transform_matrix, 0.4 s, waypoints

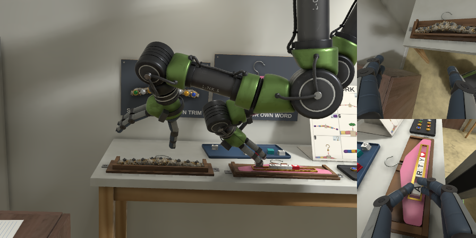R 353 -58 51, -41 -66 -63, -90 43 13, 9, tips 0 -14 145, 12 10 145, -12 15 147. L 415 339 169, 65 -2 -76, -45 -82 -36, 126, tips 0 75 145, 12 -74 147, -12 -74 147. Base. Camera -402 922 422, 75 -63 -20, -64 -77 4
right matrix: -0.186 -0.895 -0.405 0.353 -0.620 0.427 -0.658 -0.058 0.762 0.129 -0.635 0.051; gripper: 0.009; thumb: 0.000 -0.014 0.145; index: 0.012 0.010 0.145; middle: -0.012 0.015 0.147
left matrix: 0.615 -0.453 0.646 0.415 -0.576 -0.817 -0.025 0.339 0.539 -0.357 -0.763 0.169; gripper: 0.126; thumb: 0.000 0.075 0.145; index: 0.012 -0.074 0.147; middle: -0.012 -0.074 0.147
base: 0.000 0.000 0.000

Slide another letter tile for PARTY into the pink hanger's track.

right matrix: -0.189 -0.892 -0.410 0.352 -0.619 0.433 -0.656 -0.059 0.762 0.130 -0.634 0.042; gripper: 0.000; thumb: 0.000 -0.010 0.143; index: 0.012 0.009 0.145; middle: -0.012 0.007 0.144
left matrix: 0.614 -0.452 0.647 0.415 -0.576 -0.817 -0.024 0.339 0.539 -0.358 -0.763 0.168
